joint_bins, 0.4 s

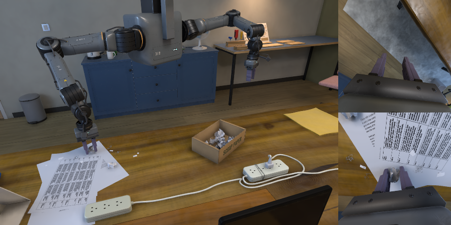R joints 87 118 -122 114 -58 -12 -83, 146 -572 25, 0 0 -100, -25 -97 0, 29. L joints 123 73 -131 113 -78 5 -47, 400 433 178, 0 0 -100, 11 -99 0, 45. Torso joints 391. Base. Camera 1016 -847 624, -66 60 -45, 69 73 -4

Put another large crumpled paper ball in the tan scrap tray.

136 124 152 151 93 127 177 37 127 127 127 127 130 127 127 123 131 128 128 128
